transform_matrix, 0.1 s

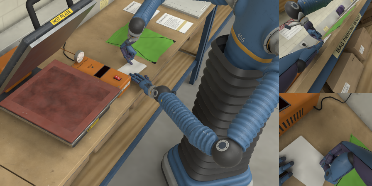R 529 -299 876, -26 36 -90, 52 -73 -44, 0, tips 22 47 91, 15 44 143, 6 34 80, -9 32 71. L 517 -104 805, 10 -36 -93, -25 89 -37, 31, tips 62 -120 84, 27 -161 111, 4 -171 120, -18 -163 112. Camera 1074 1242 2157, -27 -68 -68, -95 28 11
right matrix: 0.812 0.525 -0.256 0.529 0.584 -0.729 0.358 -0.299 0.002 -0.440 -0.898 0.876; gripper: 0.000; thumb: 0.022 0.047 0.091; index: 0.015 0.044 0.143; middle: 0.006 0.034 0.080; ring: -0.009 0.032 0.071
left matrix: -0.962 -0.254 0.104 0.517 -0.274 0.893 -0.358 -0.104 -0.002 -0.372 -0.928 0.805; gripper: 0.031; thumb: 0.062 -0.120 0.084; index: 0.027 -0.161 0.111; middle: 0.004 -0.171 0.120; ring: -0.018 -0.163 0.112

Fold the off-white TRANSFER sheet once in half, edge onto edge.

right matrix: 0.812 0.525 -0.256 0.530 0.584 -0.730 0.357 -0.301 0.001 -0.439 -0.899 0.889; index: 0.013 0.049 0.145; middle: 0.006 0.034 0.081; ring: -0.009 0.031 0.071
left matrix: -0.962 -0.255 0.101 0.518 -0.274 0.897 -0.347 -0.105 -0.002 -0.361 -0.932 0.818; middle: 0.004 -0.172 0.116; ring: -0.018 -0.163 0.113
